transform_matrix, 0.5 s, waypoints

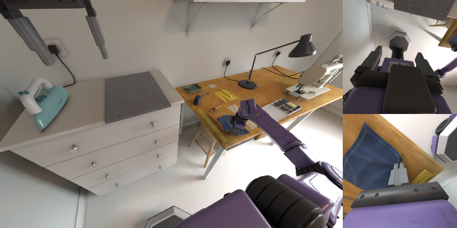R 378 -551 14, 0 0 -100, -70 71 0, 3. L 446 54 516, 0 0 -100, 0 -100 0, 94. Camera 124 -29 596, 66 -28 -70, -38 -92 0
right matrix: -0.711 -0.703 0.001 0.378 -0.703 0.711 -0.002 -0.551 0.001 -0.002 -1.000 0.014; gripper: 0.003
left matrix: 1.000 0.000 0.002 0.446 0.000 -1.000 -0.002 0.054 0.002 0.002 -1.000 0.516; gripper: 0.094

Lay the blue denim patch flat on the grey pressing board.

right matrix: -0.708 -0.706 -0.002 0.378 -0.706 0.708 0.003 -0.553 -0.001 0.003 -1.000 0.080
left matrix: 1.000 0.000 0.001 0.447 0.000 -1.000 0.000 0.052 0.001 0.000 -1.000 0.516
